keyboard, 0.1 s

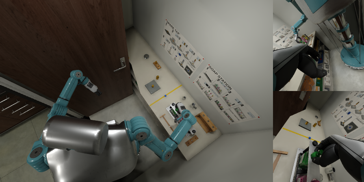R 317 1179 267, -1 100 2, -8 -3 100, 18, tips 15 30 124, 23 63 125, 5 63 125. L -351 1098 391, 3 100 -2, -88 3 48, 45, tips 16 -17 125, 24 -76 126, 6 -77 126. Base. Camera 2169, -2 94 34, 100 2 0

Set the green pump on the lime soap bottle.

R> a1 e12 x15 L> x1
